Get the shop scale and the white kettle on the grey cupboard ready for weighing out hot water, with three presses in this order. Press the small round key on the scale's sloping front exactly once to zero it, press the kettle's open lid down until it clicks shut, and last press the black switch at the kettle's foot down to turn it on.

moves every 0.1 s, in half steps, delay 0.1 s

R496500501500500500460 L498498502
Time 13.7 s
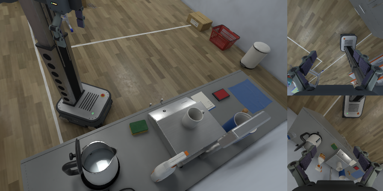C554 R452590364500600500527500596106e382569347 L513603531500600500473500404106e448521573

R500504500498498498460
R508510499495494497460
R522526496491488493460e492492501
R538542494484480488460e485466507
R549558490479472485460e500500500
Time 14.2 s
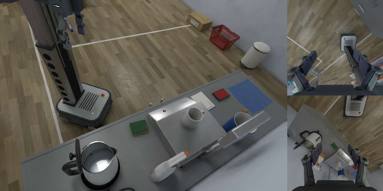C554 R455593364502600497524502597072e382569347 L513603531500600500473500404106e448521573

R557566489475468482460e536576494 L496500503
R565570489474466480460e552624494
R569574489472464478465e553628502
R571576488472464478500e540614512
R569576491470464480500e531614517
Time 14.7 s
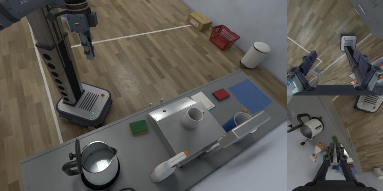C554 R467606361515597483504517599000e386580346 L513603531500600500473500404106e448521573

R567574491470464480500e527614526
R566574493470464480500
R564574494470464480500
R564572496471464482500
R564572496471466482500
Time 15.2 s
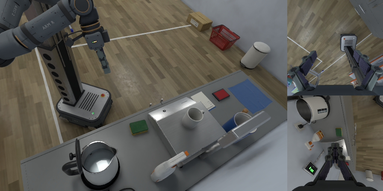C554 R480621359532590471483535592000e392602351 L513603531500600500473500404106e448521573

R566574497471466484500
R567578499469466485500
R567580501469466487500
R570580505468464487500
R572582507466464489500
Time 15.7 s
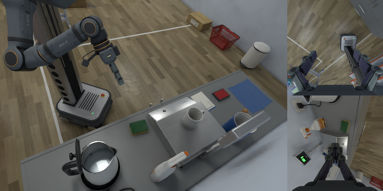C554 R494636358548580465468554578000e395626368 L513603531500600500473500404106e448521573

R577586512464464492500
R581590515463466494500
R587594522463464496500
R591596526461464498500
R594596531462464500500
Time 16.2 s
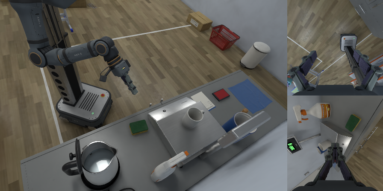C554 R510653360560569460454571554000e400643393 L513603531500600500473500404106e448521573

R595596533460464502500
R595596537460464504500
R596594539461464506500
R594594542463464508500 L496498499
R592592542463464508500
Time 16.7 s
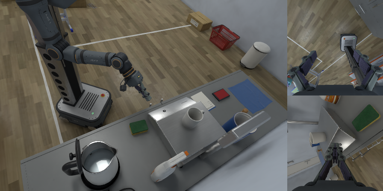C554 R529673365567561458442579522000e411646410 L513603531500600500473500404106e448521573

R588588540465464508500
R579580538467466507500
R564566532473470508500
R547546525481478507500
R529528518488484504500
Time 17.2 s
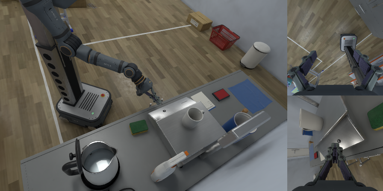C554 R545689372572556460436576491000e425642415 L514603531500600500473500404106e448521573

hold
hold
R500500500
hold
hold
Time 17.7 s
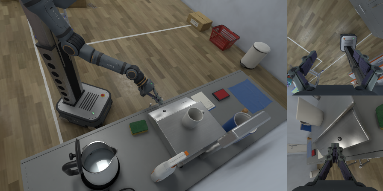C554 R548692374574556462436575485000e429640415 L513603531500600500473500404106e448521574

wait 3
R495496497
hold
R495496497
hold
hold
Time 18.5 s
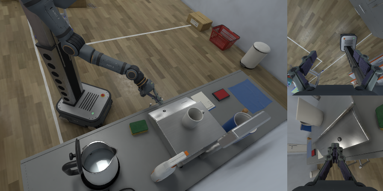C554 R548691373574556462436575485000e429640414 L513603531500600500473500404106e448521573

hold
R502500498
R509504494
R521510491
R530516485
R531524481
R527528479500500502500
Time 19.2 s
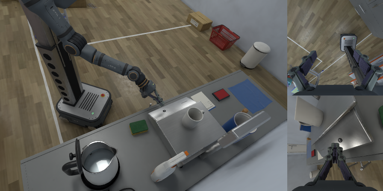C554 R551693372574556462436575485000e433638413 L513603531500600500473500404106e448521573

R518526483
R508520487
R502516489
R500514490
R501512492
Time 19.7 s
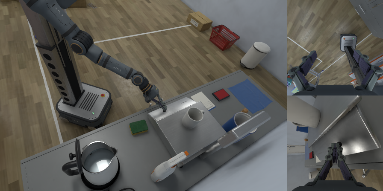C554 R555698369573556462435575485000e441632409 L513603531500600500473500404106e448521574

R499508492
R497506494
hold
hold
hold
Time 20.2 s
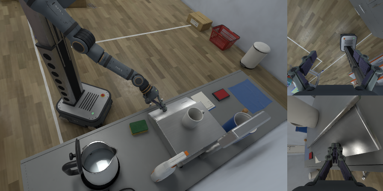C554 R555700368574556462435575485000e445629408 L513603531500600500473500404106e448521573

hold
R497502496
R496498499
R494492501
R493484505
